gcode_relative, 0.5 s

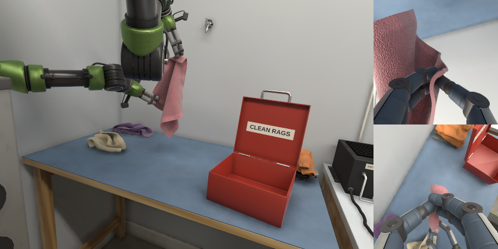R 576 -72 441, 27 -35 -90, -83 -56 -3, 0, tips 0 -7 145, 12 -2 143, -12 6 146. L 550 12 247, 79 -41 -45, 50 86 10, 0, tips 0 7 146, 12 -4 148, -12 -4 146. Base. Camera -257 -481 397, 89 38 -25, 41 -91 7

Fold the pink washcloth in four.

T1 G91 G1 X-11.8 Y-37.0 Z-5.6 A4.8 B2.2 C-2.1 S0.0
T2 G91 G1 X-15.6 Y8.8 Z22.9 A9.7 B8.4 C-8.4 S0.0
